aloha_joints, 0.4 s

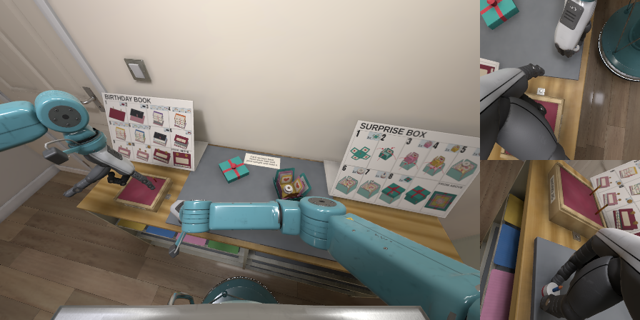R joints 55 -6 -89 87 19 -67 47, 364 184 27, -1 -2 -100, 66 75 -2, 7, tips 15 31 125, 15 62 126, 6 44 74. L joints 101 69 -96 113 95 -89 -9, 377 350 203, -47 44 -76, -40 66 63, 96, tips 17 31 114, 27 -143 97, 5 -40 64. Torso joints 245. Base. Head 0 50. Camera 170 0 594, 64 0 -77, 0 -100 0
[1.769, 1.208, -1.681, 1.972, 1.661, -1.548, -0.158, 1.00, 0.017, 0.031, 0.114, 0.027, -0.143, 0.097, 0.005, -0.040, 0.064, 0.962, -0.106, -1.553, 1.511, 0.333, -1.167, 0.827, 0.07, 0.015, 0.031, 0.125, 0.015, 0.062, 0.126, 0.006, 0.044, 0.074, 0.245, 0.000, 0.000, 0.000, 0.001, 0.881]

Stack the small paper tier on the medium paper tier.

[1.770, 1.209, -1.680, 1.972, 1.661, -1.549, -0.158, 1.00, 0.018, 0.032, 0.114, 0.027, -0.143, 0.097, 0.005, -0.040, 0.064, 0.970, -0.104, -1.545, 1.531, 0.345, -1.192, 0.823, 0.00, 0.016, 0.039, 0.122, 0.017, 0.052, 0.123, 0.007, 0.044, 0.069, 0.245, 0.000, 0.000, 0.000, 0.001, 0.881]
